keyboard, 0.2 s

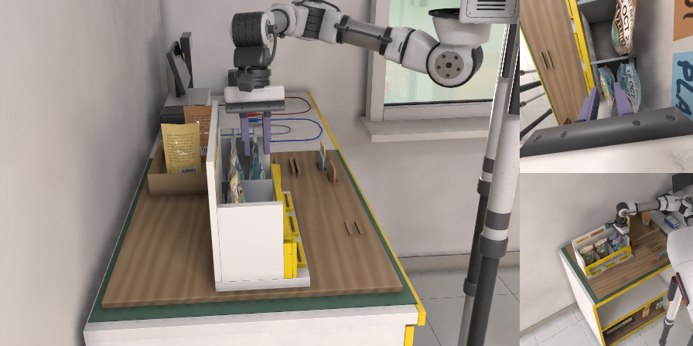R -18 372 986, 2 98 -19, -99 0 -10, 27. Base. Camera 527, -1 40 92, 100 3 0

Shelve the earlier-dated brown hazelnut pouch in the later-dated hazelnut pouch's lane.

> a1 r27 w2 q1
